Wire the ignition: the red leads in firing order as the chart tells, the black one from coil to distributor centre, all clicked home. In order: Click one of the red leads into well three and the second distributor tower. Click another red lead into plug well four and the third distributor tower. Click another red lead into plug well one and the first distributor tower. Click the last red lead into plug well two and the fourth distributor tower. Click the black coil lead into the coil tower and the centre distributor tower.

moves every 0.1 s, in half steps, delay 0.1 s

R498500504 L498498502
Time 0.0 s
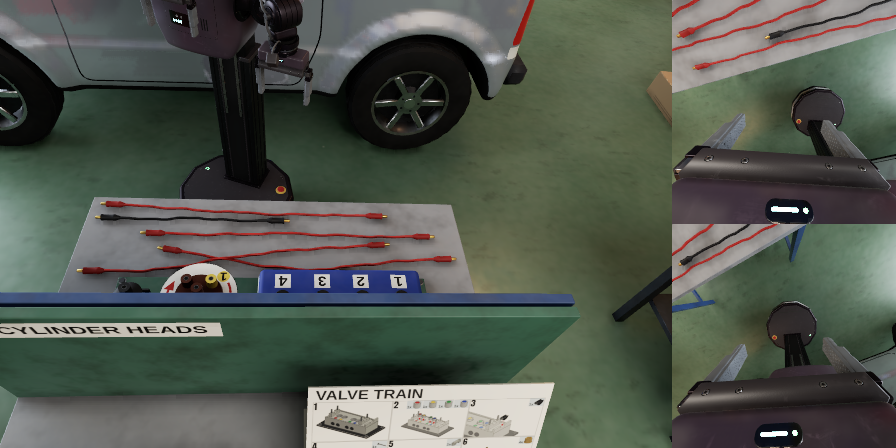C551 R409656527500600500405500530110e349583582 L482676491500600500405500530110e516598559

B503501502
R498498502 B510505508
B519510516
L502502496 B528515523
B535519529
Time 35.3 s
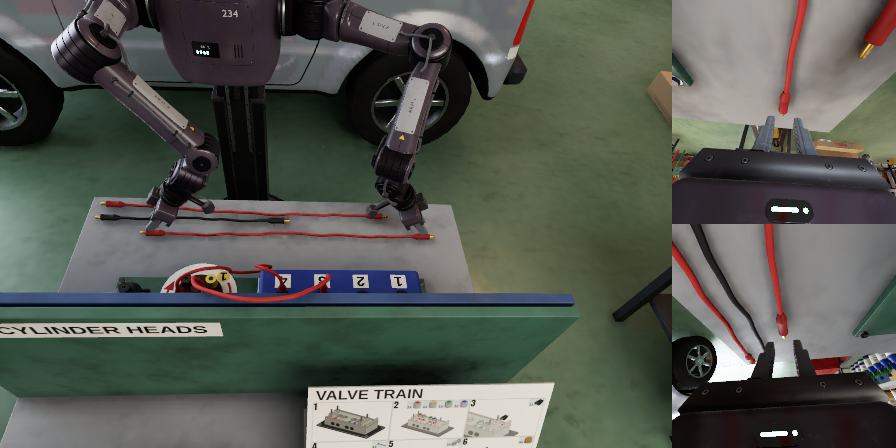C551 R399739434443582498503500400026e393623446 L581739441557582503494500600026e565635493

R498504500500498500500
hold
hold
hold
R498506502 L500504502
R498512502 L500510500
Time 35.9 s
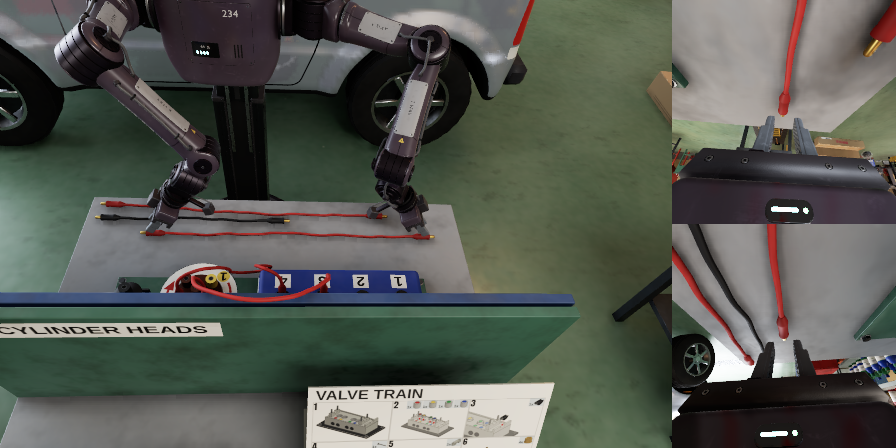C551 R399740433443582498504500400026e394625446 L582740441557582503495500600026e565636492

R500518502500498500500 L498518500
R500524500 L498524500500502500500
R498526500 L498524502e495522494
R498526502 L498524502
R498520502 L498520504
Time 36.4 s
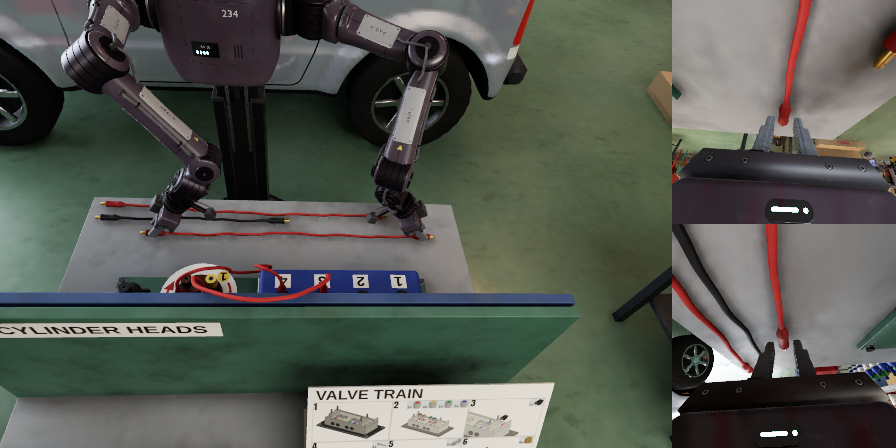C551 R399746433443582497505500400026e396630446 L582746441557582503495500600026e564640490

R498514502 L498512500
R498506500 L498504500
R498502502
hold
R498502502500500500474 L498502500500500500474
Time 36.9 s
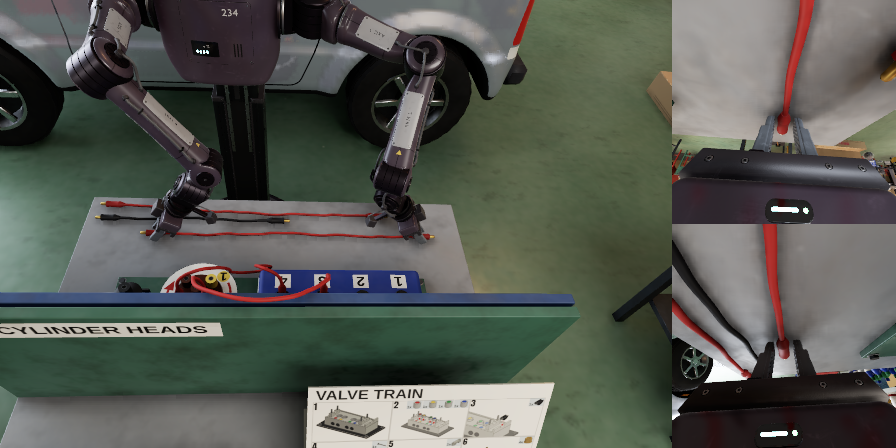C551 R399749433443582497505500400026e397632446 L582748441558582503495500600026e563641489

hold
hold
hold
hold
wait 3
R500494502498504496500 L496494502496496504500
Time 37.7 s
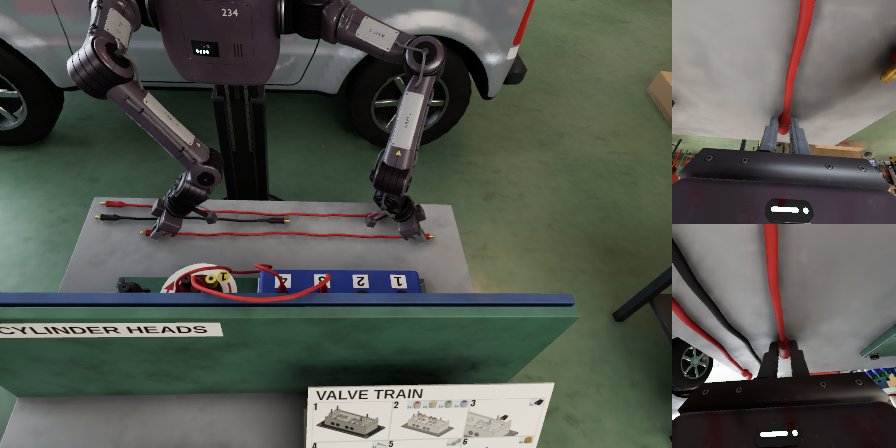C551 R399749433443582497505500400015e397632446 L582748441558582503495500600015e563641489

R502484502493508491500 L494482501491492509500
R506468501486512483500e466458499 L492466499485488516500
R510452501482518478500e448446501 L488452499480482522500
R516440498479524470500e424444506 L486440497475476527500
R521434494474528464500 L481434490471472533500
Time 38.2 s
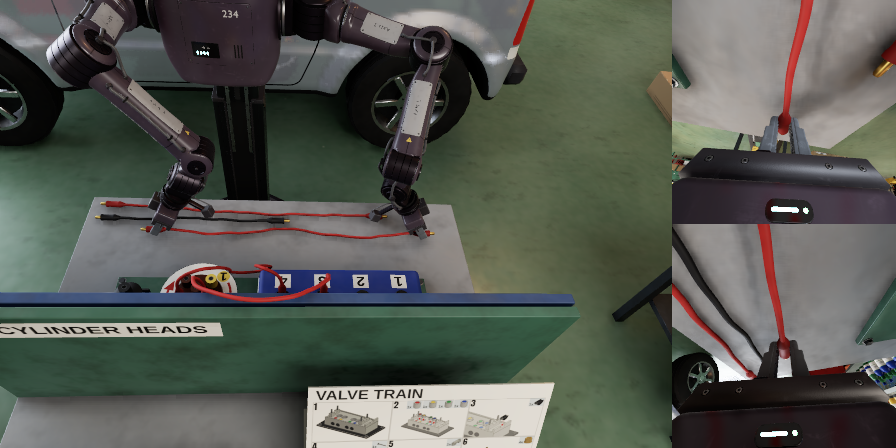C551 R401742433452588494495491401015e388624446 L581742440548588499485509598015e568638498

R527434487470532461500e397466518 L480434484467470535500
R528432481470532459500e398478524 L480434478466468538500
R530434477470532459500 L479436472466468538500
R532436475470534459500 L479440468466468538500
R533438472470534459500 L478442464466468538500
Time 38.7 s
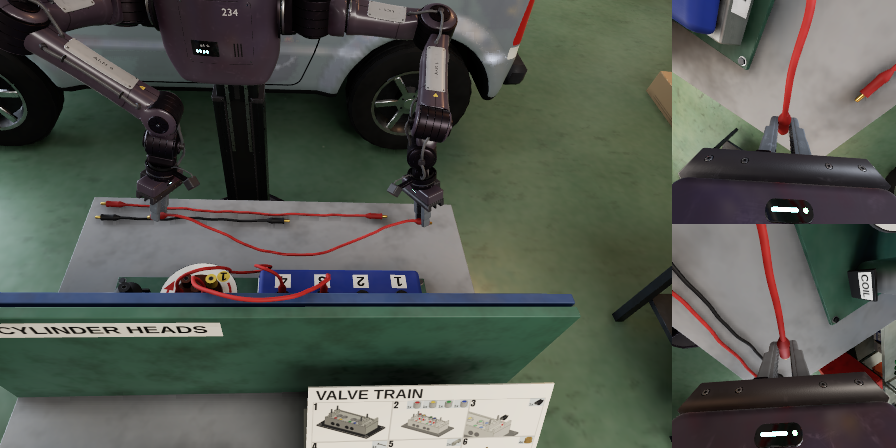C551 R409722428486596475455472415015e357612454 L575723434516596477448528581015e572636522

R537438470468532459500 L476442460464468538500
R543442464468532459500 L473446454464468538500
R547446453470532459500e485500510 L472450445466468538500
R555454444470532459500e504504498 L469454431466468538500
R562462435470532461500e518514484 L468462421465468536500
